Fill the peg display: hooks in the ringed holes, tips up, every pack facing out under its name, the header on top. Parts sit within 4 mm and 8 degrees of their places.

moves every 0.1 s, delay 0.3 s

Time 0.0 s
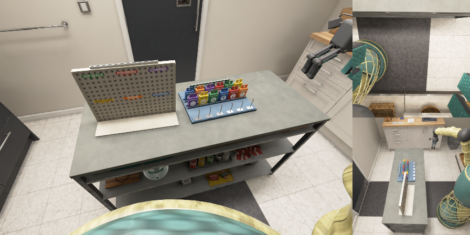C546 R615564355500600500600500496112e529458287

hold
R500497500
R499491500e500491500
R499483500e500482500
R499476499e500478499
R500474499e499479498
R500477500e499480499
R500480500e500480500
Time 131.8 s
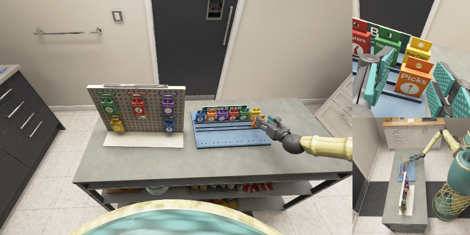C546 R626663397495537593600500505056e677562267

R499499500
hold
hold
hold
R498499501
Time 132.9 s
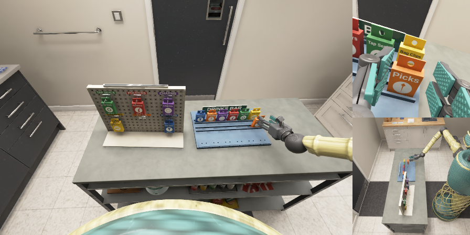C546 R627663398495537593600500505056e677562267

R498500521
R499499511
hold
hold
R499499500500500500488
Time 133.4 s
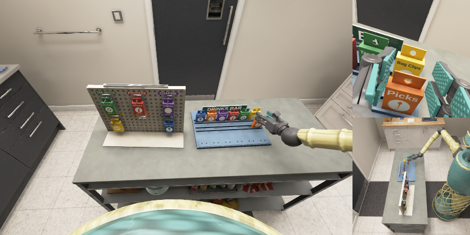C546 R626663408495538593600500506053e673560278

hold
hold
hold
hold
hold
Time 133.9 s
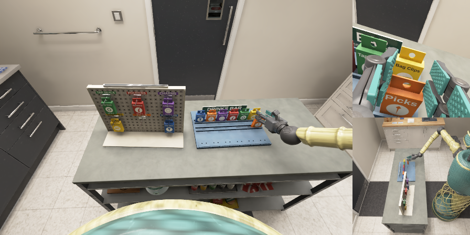C546 R626663408495538593600500506043e673560278

R497484499
R492472497
R475476491e499486498
R458489486500501500500e493489513
R449497484e490491521
R448500484e487493526
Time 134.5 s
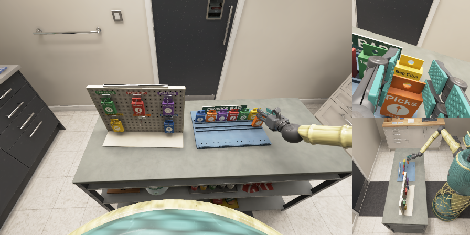C546 R624655407495537593600500505043e673555276

R448501483499501500500e484493531
R448501483e482495533
R447500484e479498535
R448501484500501500500e478499536
R448500484499501500500e475499538
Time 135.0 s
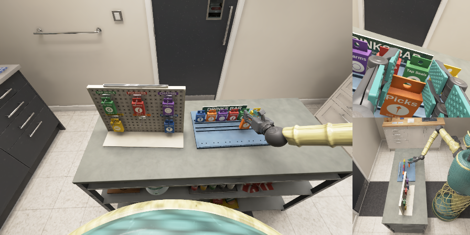C546 R596654399497538592600500503043e666551291

R448500485e472501539
R448500485e468504540
R447501485500501500500e467504541
R447500486499501500500e462506541
R447500487e459508540
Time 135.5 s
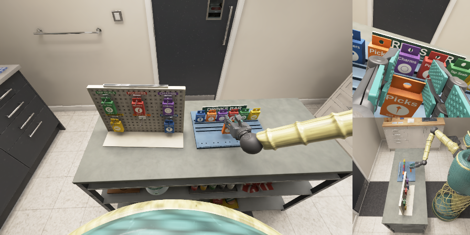C546 R568655390498539592600500502043e652551312

R447500487499501500500e459510538
R448500487e457512536
R448500487e454514534
R447500488500501500500e452514533
R447500489e448513531
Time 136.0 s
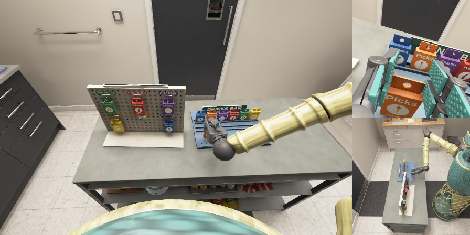C546 R539655383500541591600500500043e630556334

R446500489e449513528
R446499490e449515524
R446500491499500500500e448514521
R447500492e450513518
R446499493500500500500e448516515
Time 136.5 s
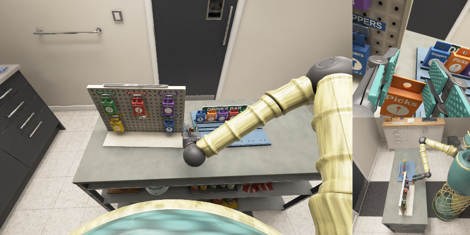C546 R510655377501541591600500499043e603563350

R446498494e448516512
R445498495500500500500e448514510
R446498497e450511508
R446498499500500500500e450510505
R447498502499501500500e454511503
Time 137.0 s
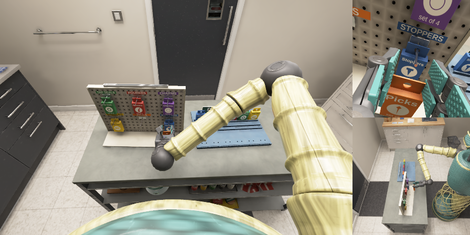C546 R484654373502542591600500498043e580569357

R450497506
R465498513
R483498518
R495499513
R500499505
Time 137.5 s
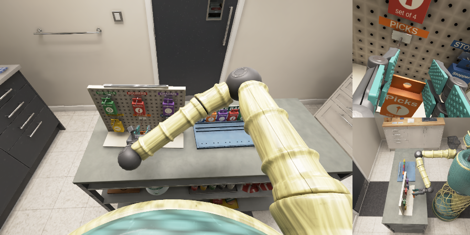C546 R453654375504543590600500496043e551576360

hold
hold
hold
hold
R501500500
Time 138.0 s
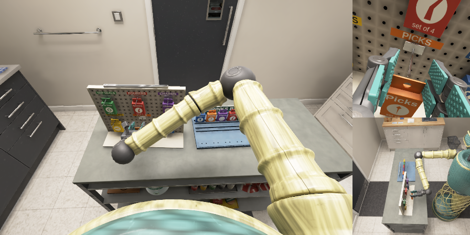C546 R450654379503543590600500497043e551575360

hold
R501500499
hold
R500500500
hold
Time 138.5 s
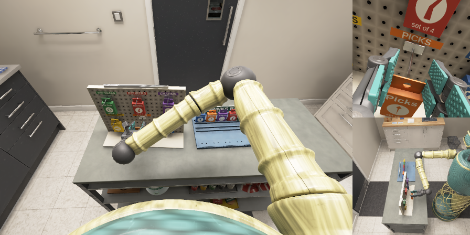C546 R451654379503543590600500497043e551575360

R499500503500501500500
R499501508
R500501511
R501502511e505503500
R500503511
R500504512501500500500
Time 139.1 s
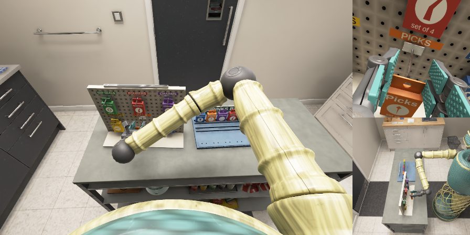C546 R450654382504543590600500496043e551575360

R500503514502500500500
R500502514503500500500
R501501515504500500500
R501500515504500500500
R500499513504500500500
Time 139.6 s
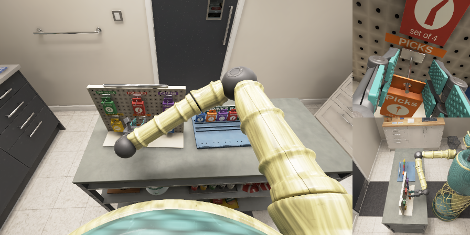C546 R451656389504541591600500496043e552575360

R500500510
R500501505501500500500
R500501503501500500500
R500501501501500500513
hold
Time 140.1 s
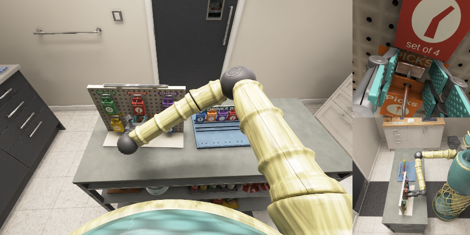C546 R451656395504536593600500495043e551575360

hold
hold
hold
hold
hold
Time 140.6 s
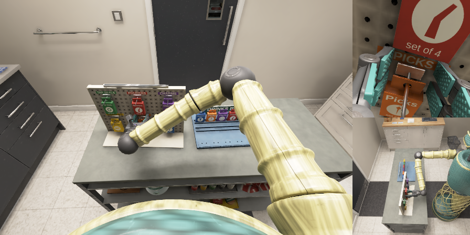C546 R451656396504535594600500495056e551575360

hold
hold
R499500500
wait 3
R500493485499500500500e502500500
R500486469497499500500e503496500
R500480458495499500500e504491501
R505479455495500500500e504491501
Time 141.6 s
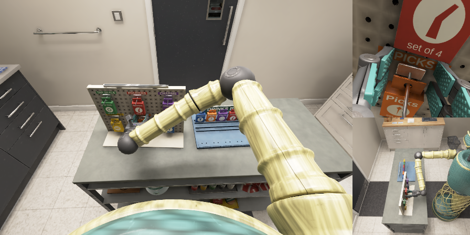C546 R451656395504535594600500495056e551575360

R523483467497500500500
R542490482e537489499
R553495494500499500500e548488497
R557497501e552487494
R556498505501499500500e556485492
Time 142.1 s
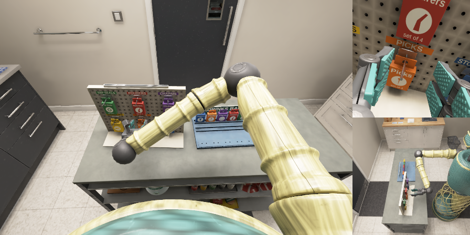C546 R457647376503541591600500497056e561570360

R554502506e554490489
R555502510501499500500e555488486
R555505512e554488484
R553505515501499500500e554489481
R551507516e551492479
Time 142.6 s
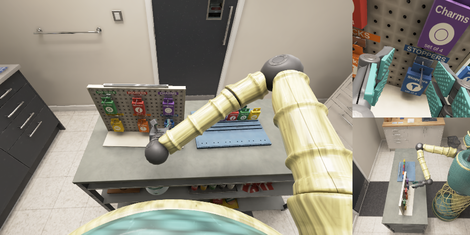C546 R484645376500540591600500499056e584563356

R550509520500499500500e549492477
R548511524501498500500e544493477
R544515528e540500478
R540516532501499500500
R536519536
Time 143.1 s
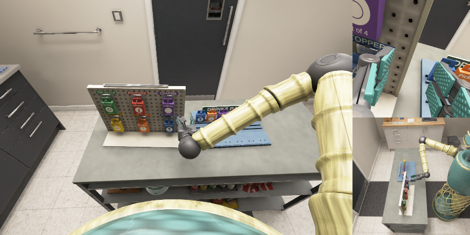C546 R516650386498539592600501502056e617558342

R532520536500499500500
R523518531500498500500
R515514523e505506497
R506507512e502506499
hold
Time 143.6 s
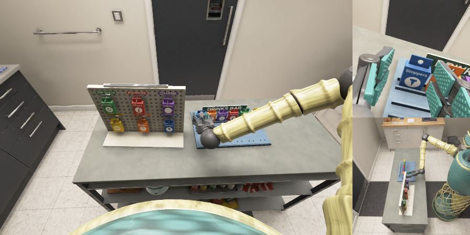C546 R536660404496538593600501505056e629559335

hold
hold
hold
hold
hold
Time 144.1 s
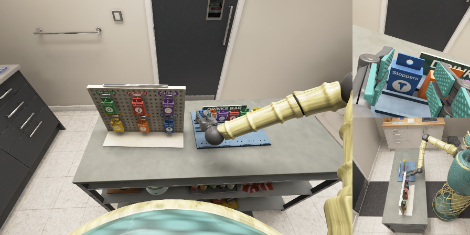C546 R539663409495538593600501505056e629561335

R499499500
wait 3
R498500512
R497501524501500499497
R497501528
R498500524e492502505
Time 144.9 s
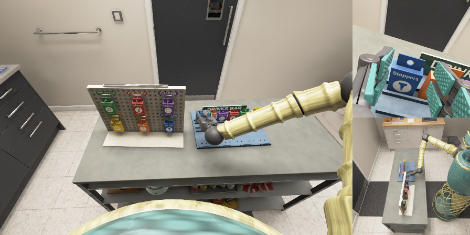C546 R539663409495538592600501505056e629561335

R499499513
hold
hold
R500500500500500500488
hold
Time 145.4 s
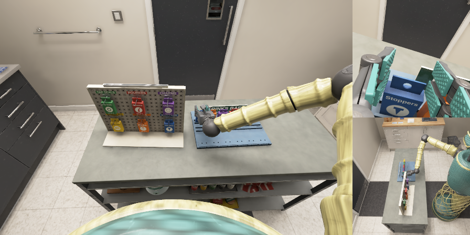C546 R538663420495537593600500505053e625561338

hold
hold
R499500500
hold
hold
hold
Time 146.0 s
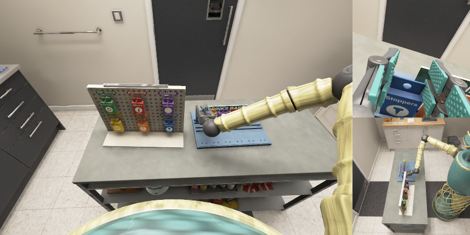C546 R538663420495537593600500505043e625561338

R499485498
R497473493
R491478477499501500500e503487496
R484492460e498497501
R478500454499502500500e491503507
R475503454499502500500e484507511
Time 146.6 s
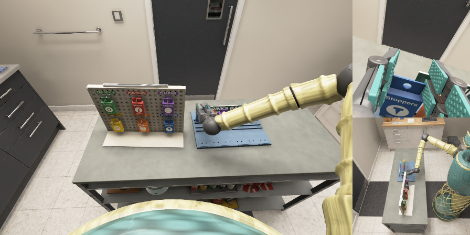C546 R537656418495537593600500505043e626555336

R471503455499502500500e479510514
R468502457499503500500e475512517
R464501460498503500500e469514519
R460500464e462516520
R456498469499502500500e458515521
